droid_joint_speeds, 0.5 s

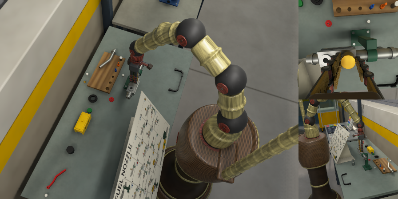R joints 31 26 36 86 0 32 -24, 524 -292 216, 0 0 -100, -11 -99 0, 37. Torso joints 424. Base. Camera 374 526 1556, 2 -46 -89, -97 -23 9

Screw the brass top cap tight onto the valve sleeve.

[0.00, 0.00, 0.00, 0.00, 0.01, 0.01, 2.10, 0.80, 0.000, 0.000, 0.000, 0.000]
